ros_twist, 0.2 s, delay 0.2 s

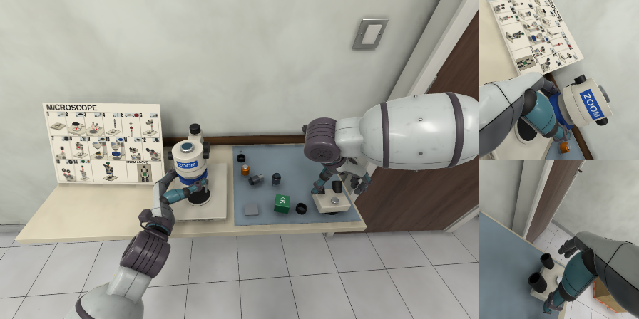R 638 -339 831, 1 -1 -100, 3 -100 1, 116, tips 22 -10 153, 34 126 154, 9 126 155. L 679 123 868, 70 -72 -2, -71 -69 17, 86, tips 20 -12 156, 34 -114 157, 9 -121 155. Base. Head -3 43. Camera 232 -4 1351, 73 -4 -68, -5 -100 0

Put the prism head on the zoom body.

right_twist: {linear: {x: -0.008, y: -0.002, z: -0.074}, angular: {x: 0.00, y: 0.00, z: 0.00}}
right_gripper: {position: 0.116}
right_thumb: {thumb_x: 0.000, thumb_y: 0.000, thumb_z: 0.000}
right_index: {index_x: 0.000, index_y: 0.000, index_z: 0.000}
right_middle: {middle_x: 0.000, middle_y: 0.000, middle_z: 0.000}
left_twist: {linear: {x: 0.000, y: 0.000, z: 0.000}, angular: {x: 0.00, y: 0.00, z: 0.00}}
left_gripper: {position: 0.070}
left_thumb: {thumb_x: 0.000, thumb_y: 0.000, thumb_z: 0.000}
left_index: {index_x: 0.000, index_y: 0.000, index_z: 0.000}
left_middle: {middle_x: 0.000, middle_y: 0.000, middle_z: 0.000}
cmd_vel: {linear: {x: 0.000, y: 0.000}, angular: {z: 0.00}}
head: {pan: 0.00, tilt: 0.00}
